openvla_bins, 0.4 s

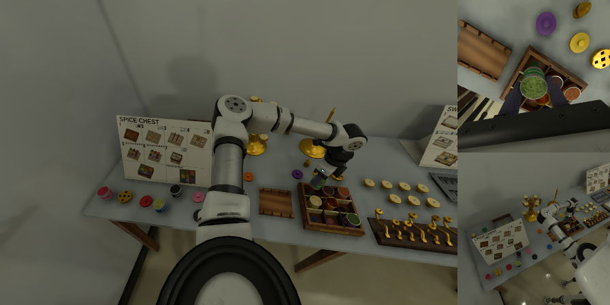R 356 106 664, -1 67 74, 79 -45 42, 45. Base. Head 0 48. Camera 696, 0 -67 -74

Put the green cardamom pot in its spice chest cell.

130 131 131 128 128 128 80 128 128 128 128 128
